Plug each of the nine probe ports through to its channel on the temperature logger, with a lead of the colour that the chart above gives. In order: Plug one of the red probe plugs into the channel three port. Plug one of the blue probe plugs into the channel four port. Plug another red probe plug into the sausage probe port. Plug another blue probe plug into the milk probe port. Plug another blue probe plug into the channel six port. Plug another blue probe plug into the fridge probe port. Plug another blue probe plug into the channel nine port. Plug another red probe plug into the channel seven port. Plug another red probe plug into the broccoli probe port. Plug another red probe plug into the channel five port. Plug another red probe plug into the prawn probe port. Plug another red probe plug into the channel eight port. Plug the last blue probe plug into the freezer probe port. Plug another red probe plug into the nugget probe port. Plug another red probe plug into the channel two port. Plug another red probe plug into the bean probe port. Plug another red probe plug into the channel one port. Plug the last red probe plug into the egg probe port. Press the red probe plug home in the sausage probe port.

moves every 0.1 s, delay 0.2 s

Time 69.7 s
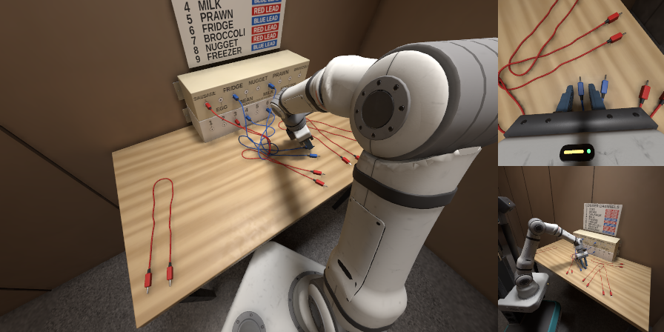C552 R565616368557582509517500401029e545520284 E526552

R500503500
R500501500500500500471
hold
hold
hold
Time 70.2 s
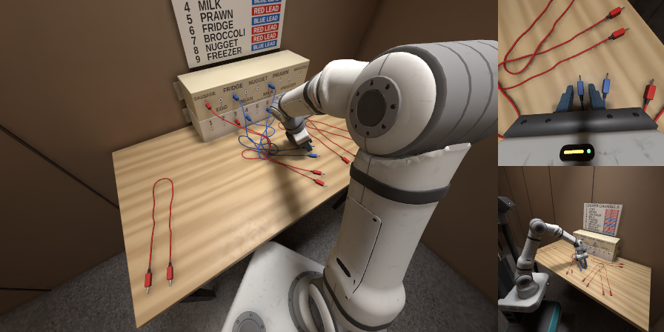C552 R565619369557582509517500401028e545521286 E526552

hold
hold
R500499500
R500492500500499500500
R500482501500497500500
R500467504500492502500
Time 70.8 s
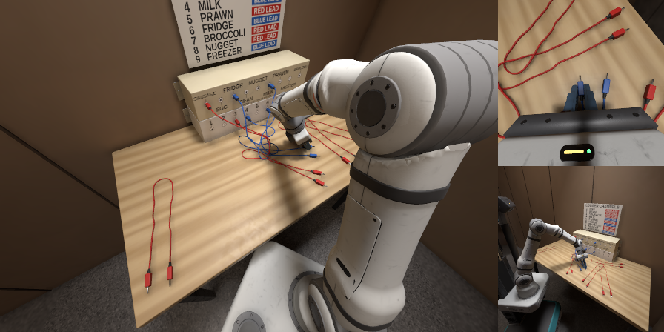C552 R565619369557582509517500401011e545521286 E526552

R501456508499487504500
R503449514498479507500
R504449519497473508500
R504455523496470508500
R504464525495468508500
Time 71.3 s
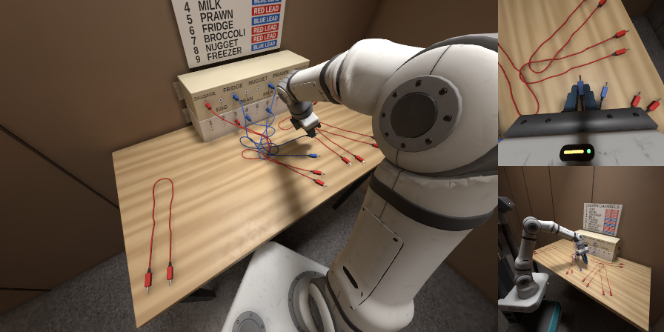C552 R565602372550585518535500406011e548517276 E526552

R505473527495466506500
R507479528496465504500
R507487528497464502500
R507494528498464501500
R507500529500464500500
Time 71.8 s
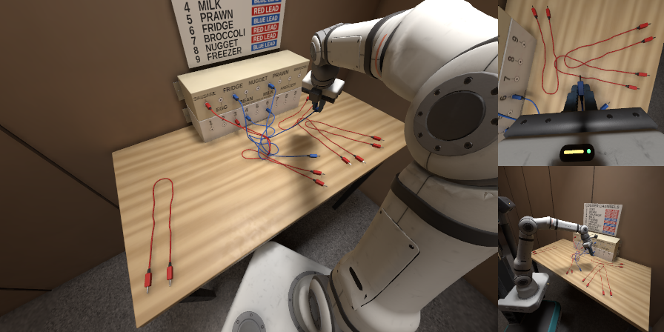C552 R567584385524592532579500439011e553516274 E526552

R507506529503464499500
R507515530506464499500
R507521530508465500500
R505528532509467501500
R502532535510469502500
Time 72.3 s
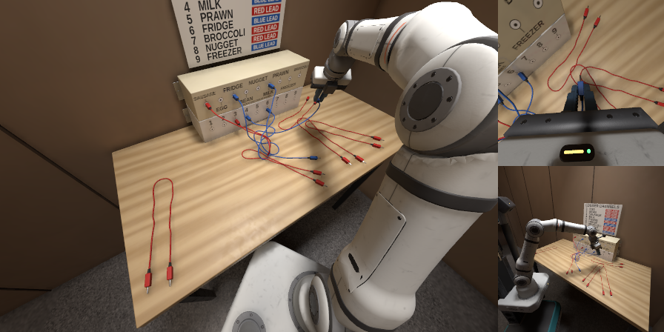C552 R571586399501591541600500498011e558520284 E526552

R495533540510473503500
R488531543509478503500
R484524540506486502500
R483516534504492502500
R485508524
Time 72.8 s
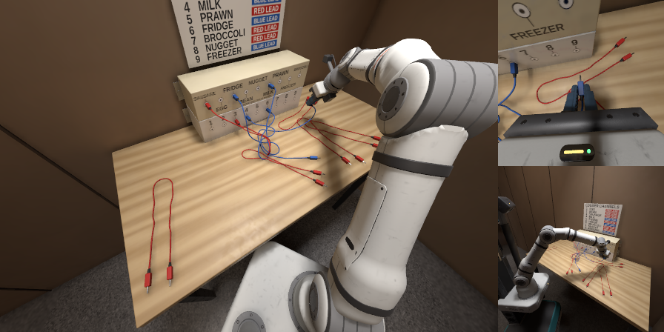C552 R570601418475584548589500546011e565530301 E526552

R489505516
R495501507
R499500502
hold
hold
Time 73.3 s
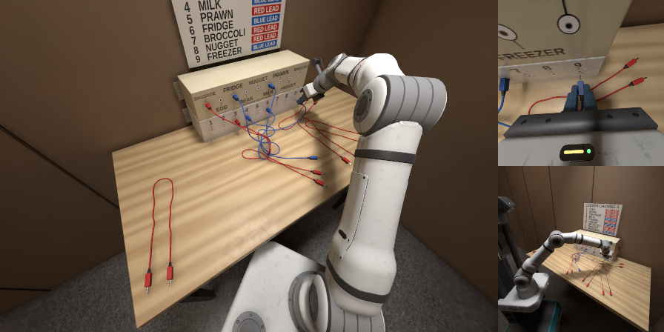C552 R564606430470582549585500553011e565538311 E526552

hold
R499500501
R497500502
R496500503
R497500504
R497500505
R497500505
